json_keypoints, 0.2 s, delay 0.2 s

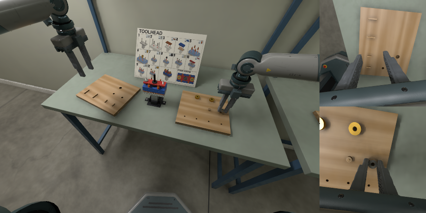R 561 -306 893, 0 0 -100, -24 -97 0, 22. L 656 372 1047, 0 0 -100, 97 -24 0, 52. Base. Head 2 49. Camera 134 3 1400, 65 2 -76, 3 -100 0
{"right": {"points": [561.0, -305.3, 1013.5, 565.6, -285.3, 893.4, 555.6, -326.1, 893.5]}, "left": {"points": [656.0, 372.3, 1166.6, 690.7, 363.3, 1046.6, 620.7, 380.7, 1046.7]}, "base": [0.0, 0.0, 0.000], "head": [0.033, 0.855]}

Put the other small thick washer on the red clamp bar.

{"right": {"points": [565.0, -287.6, 1103.3, 566.9, -278.2, 983.3, 562.1, -297.6, 983.3]}, "left": {"points": [655.6, 372.3, 1166.9, 690.4, 363.3, 1046.9, 620.3, 380.7, 1046.9]}}
